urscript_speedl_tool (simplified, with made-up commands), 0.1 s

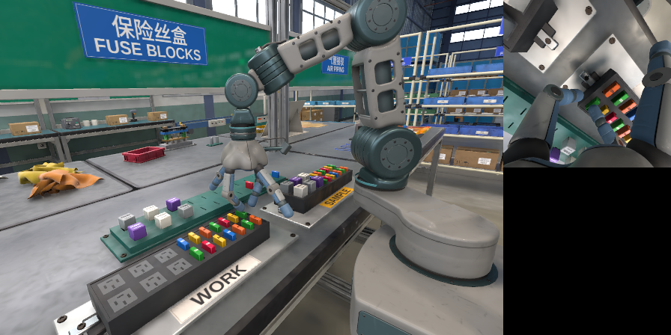R -26 252 538, -2 100 -1, -68 -2 -74, 19, tips 0 -22 157, 124 0 138, 0 16 154, -124 0 138. Base. Camera 326, -1 29 96, 100 4 0

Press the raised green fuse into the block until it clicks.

speedl(in_tool([-0.027, 0.033, -0.088, 0.01, -0.02, 0.03]), a=5)
rq_move(171)
set_thumb([0.000, 0.000, 0.000])
set_index([0.000, 0.000, 0.000])
set_middle([0.000, 0.031, -0.001])
set_ring([0.000, 0.000, 0.000])
set_base([0.000, 0.000, -0.01])
